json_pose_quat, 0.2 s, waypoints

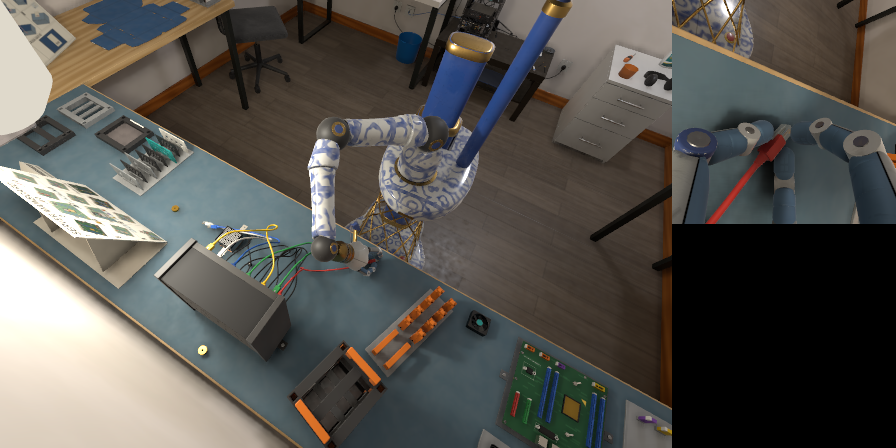R 432 2 19, -49 52 -70, 37 85 37, 16, tips 0 -18 144, 13 7 144, -13 8 144. Base. Camera 910 26 953, -49 -18 -85, -44 89 7
{"arm": {"position": [0.432, 0.002, 0.019], "rotation": [0.301, -0.120, -0.914, -0.244], "gripper": 0.016, "thumb": [0.000, -0.018, 0.144], "index": [0.013, 0.007, 0.144], "middle": [-0.013, 0.008, 0.144]}, "base": [0.000, 0.000, 0.000]}

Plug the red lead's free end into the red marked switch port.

{"arm": {"position": [0.432, 0.002, 0.021], "gripper": 0.019, "thumb": [0.000, -0.022, 0.146], "index": [0.013, 0.008, 0.144]}}
